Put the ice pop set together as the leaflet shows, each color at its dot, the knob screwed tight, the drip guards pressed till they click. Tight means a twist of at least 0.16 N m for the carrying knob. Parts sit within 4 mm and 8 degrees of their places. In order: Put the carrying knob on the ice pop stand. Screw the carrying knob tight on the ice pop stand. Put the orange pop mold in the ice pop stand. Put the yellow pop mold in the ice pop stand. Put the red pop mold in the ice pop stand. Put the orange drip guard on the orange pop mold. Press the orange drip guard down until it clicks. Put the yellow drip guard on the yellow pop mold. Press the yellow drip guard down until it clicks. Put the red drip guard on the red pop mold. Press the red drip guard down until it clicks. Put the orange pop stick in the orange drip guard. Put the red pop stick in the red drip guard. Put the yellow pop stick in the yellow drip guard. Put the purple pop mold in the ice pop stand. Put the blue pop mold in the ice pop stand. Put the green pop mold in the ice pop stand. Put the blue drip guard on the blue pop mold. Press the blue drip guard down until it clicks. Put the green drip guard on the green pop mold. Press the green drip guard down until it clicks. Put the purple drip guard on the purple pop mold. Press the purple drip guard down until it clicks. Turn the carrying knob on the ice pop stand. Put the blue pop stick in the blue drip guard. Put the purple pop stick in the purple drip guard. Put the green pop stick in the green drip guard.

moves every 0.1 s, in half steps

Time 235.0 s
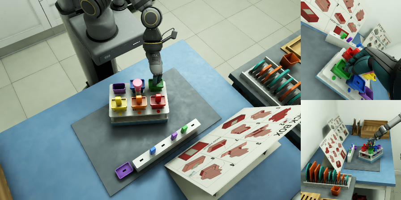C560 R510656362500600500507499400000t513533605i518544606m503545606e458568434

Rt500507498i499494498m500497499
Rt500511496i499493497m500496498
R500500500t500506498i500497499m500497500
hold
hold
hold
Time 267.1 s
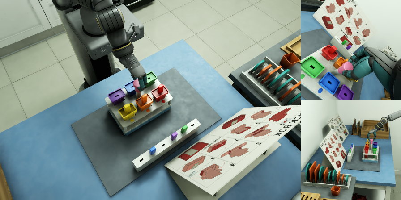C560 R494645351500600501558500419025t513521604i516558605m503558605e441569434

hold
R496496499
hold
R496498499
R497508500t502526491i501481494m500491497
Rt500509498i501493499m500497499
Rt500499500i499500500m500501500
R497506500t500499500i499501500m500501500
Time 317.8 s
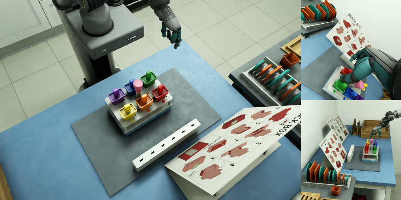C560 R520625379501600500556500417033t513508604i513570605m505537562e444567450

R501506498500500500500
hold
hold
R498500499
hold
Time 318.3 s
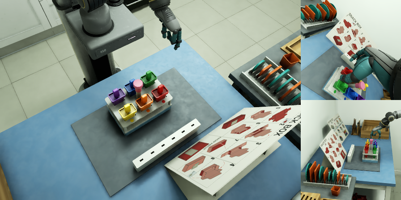C560 R520625380501600500556499417033t513508604i513570605m505537562e444567450

hold
hold
hold
hold
hold
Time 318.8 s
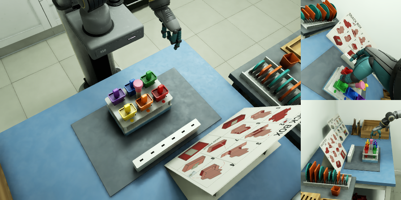C560 R520625380501600500556499417033t513508604i513570605m505537562e444567450

done
